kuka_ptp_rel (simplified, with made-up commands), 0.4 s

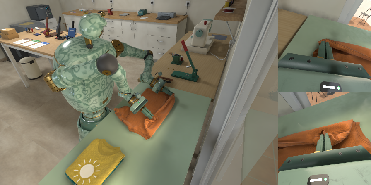R joints 131 -13 -142 117 -163 89 128, 536 -25 832, 85 -6 -52, -7 -100 0, 3. L joints 58 59 -75 130 10 -82 -69, 556 237 831, 93 0 -37, 1 -100 0, 2. Torso joints 203. Base. Camera 836 -614 1492, -43 68 -59, 86 51 -4

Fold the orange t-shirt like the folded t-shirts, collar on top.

R: PTP_REL {A1 -0.01, A2 -0.83, A3 0.28, A4 1.31, A5 -0.28, A6 1.58, A7 0.65}
R: GRIP(20.1)
L: PTP_REL {A1 -0.07, A2 -0.22, A3 -0.14, A4 -0.92, A5 -1.13, A6 0.88, A7 0.11}
L: GRIP(19.4)
